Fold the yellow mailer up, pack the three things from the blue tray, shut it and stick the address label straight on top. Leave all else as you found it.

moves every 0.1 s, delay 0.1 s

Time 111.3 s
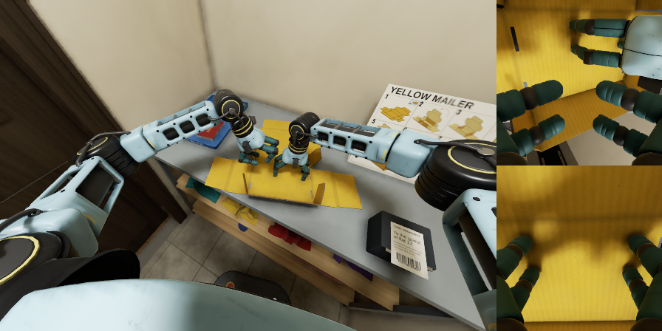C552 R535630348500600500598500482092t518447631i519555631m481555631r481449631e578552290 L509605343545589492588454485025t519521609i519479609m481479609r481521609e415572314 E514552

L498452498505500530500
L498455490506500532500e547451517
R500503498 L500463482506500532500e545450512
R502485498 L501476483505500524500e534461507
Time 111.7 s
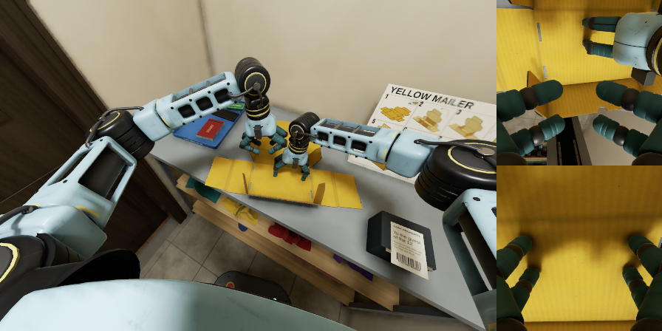C552 R535630348500600500598500482092t518447631i519555631m481555631r481449631e578552290 L508592342517599497597483483025t519521609i519479609m481479609r481521609e427560321 E514552

R505463497 L500487488
R507442498 L500494494
R510431495i500500499m500501500r500499500
R521434490i500501500m500501500
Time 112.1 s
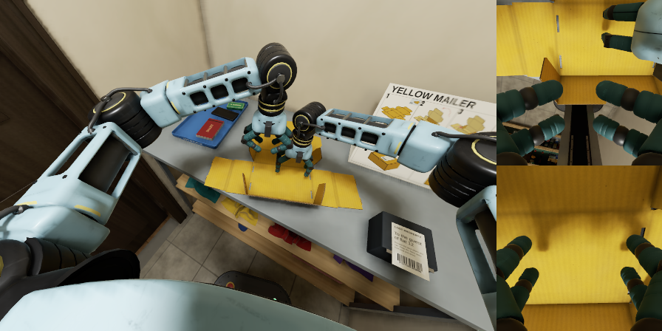C552 R536616347500600500598500482089t518447631i519553631m481553631r481448631e582545287 L508587338500600500599500483025t519521609i519479609m481479609r481521609e435550321 E514552

R535444483i500501500r500499500
R551460476 L500500499
R563474469
R570484465e551492456
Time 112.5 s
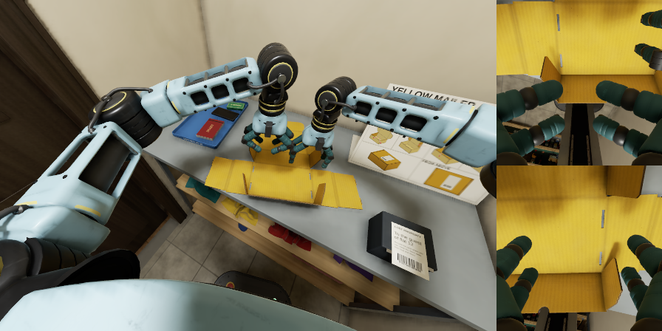C552 R549602342500600500598500482091t518447631i519554631m481553631r481447631e594538279 L508587338500600500599500483025t519521609i519479609m481479609r481521609e435550321 E514552

R569489464e547495454
R551493472
R530496482
hold
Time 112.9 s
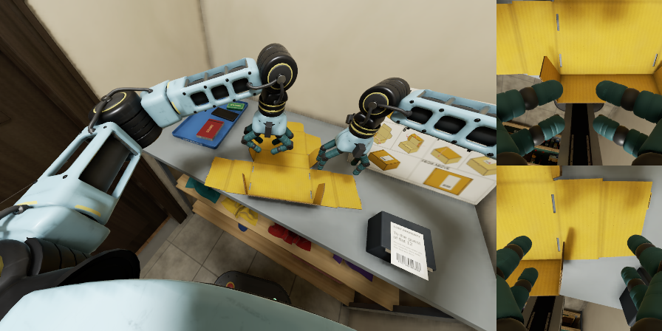C552 R566600333499600500598501482091t518447631i519554631m481553631r481447631e605538267 L508587338500600500599500483025t519521609i519479609m481479609r481521609e435550322 E514552

R503499497
hold
hold
hold
hold
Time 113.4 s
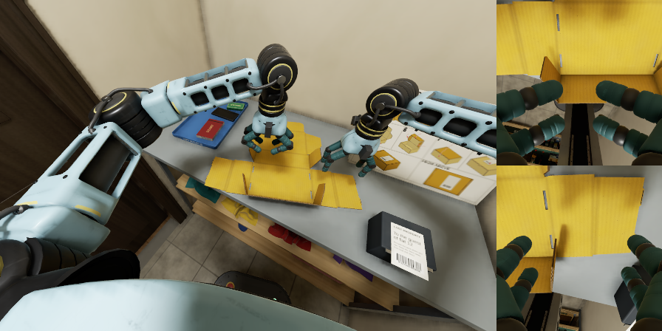C552 R568600332500600499598500482091t518447631i519554631m481553631r481447631e606538266 L508587338500600500599500483025t519521609i519479609m481479609r481521609e435550321 E514552

L499500498
R499499498
hold
L499499498
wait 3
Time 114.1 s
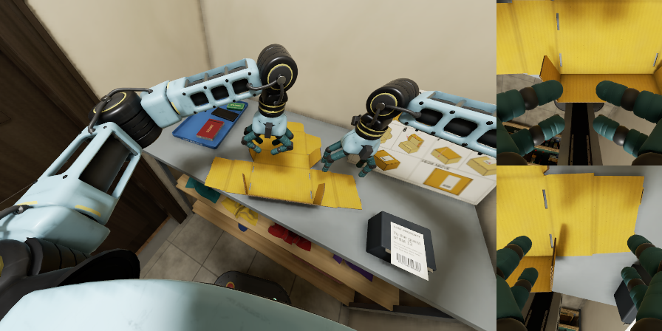C552 R568600332500600499598500482091t518447631i519554631m481553631r481447631e606537266 L508587337500600500599500483025t519521609i519479609m481479609r481521609e435550322 E514552

Lt500500501
Lt500505507i500495507m500495507r500505507
L499500499t500518518i500481518m500481518r500519518
Lt500533520i500465521m500465521r500535521
Lt500536513i500465515m500465515r500535515
Li500472505m500472505r500528505
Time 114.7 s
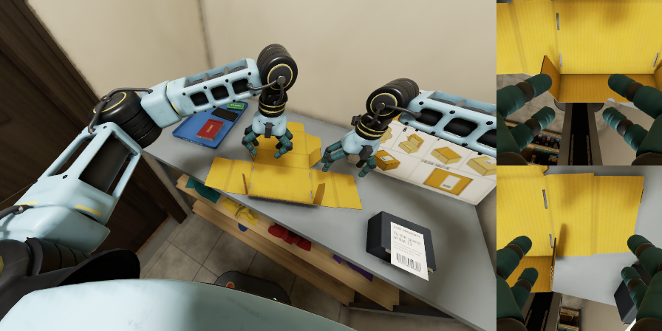C552 R568600332500600499598500482091t518447631i519554631m481553631r481447631e606537266 L508587337500600500599500483062t518540627i519462626m481462626r481538626e435550322 E514552

hold
Lt500505500
Li500498500m500498500
hold
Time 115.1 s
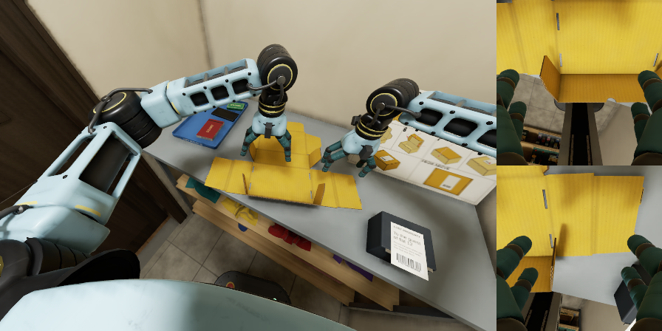C552 R568600332500600499598500482091t518447631i519554631m481553631r481447631e606537266 L508587337500600500599500483112t518566631i519434631m481434631r481566631e435550322 E514552

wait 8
R480503509500499500500 L488502502499500496500t500494500i500506500m500506500r500493500e483500499
R460508520 L476504505498500492500t500488500i500512500m500512500r500487500e465500497
R443511529 L465506508498499488500t500489500i500512500m500512500r500488500e452502493
R435514532 L460507510498499487500t500489500i500511500m500511500r500488500
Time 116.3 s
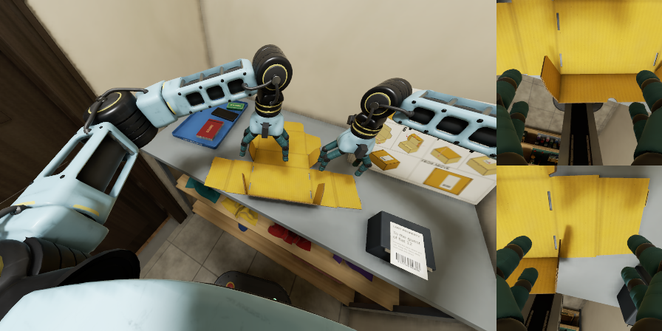C552 R561601336500600499598500483091t518447631i519554631m481553631r481447631e600538273 L504588338504600499598496483099t518557632i519442631m481442632r481557631e426550321 E514552

R438520530501499500500 L460507510498500486500t500489499i500511499m500511499r500488499
R445528526 L461506509497500486500t500489497i500511496m500511497r500488494
R461539518 L462507508497500487500t500489489i500511490m500511491r500487488
R475547511 L462507509497500487500t500484483i500518483m500517483r500484483
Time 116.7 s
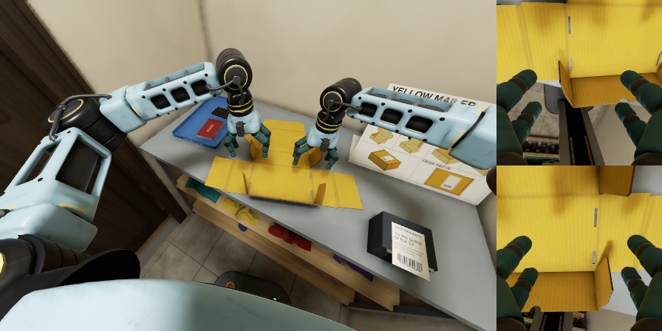C552 R546606344500600498599500483091t518447631i519554631m481553631r481447631e590540282 L495590341518598497597482483075t518545630i519454630m481454631r481545630e415552317 E514552

R488553505 L462507509498500487500t500486484i500515484m500515483r500486485e459516476
R495553501 L462507509498500486500t500490489i500511488m500511487r500490489e461514474
R499546499 L462507509498499487500t500492494i500508492m500508492r500492493
R500536499 L462508509498500487500t500497499i500503498m500503498r500497499
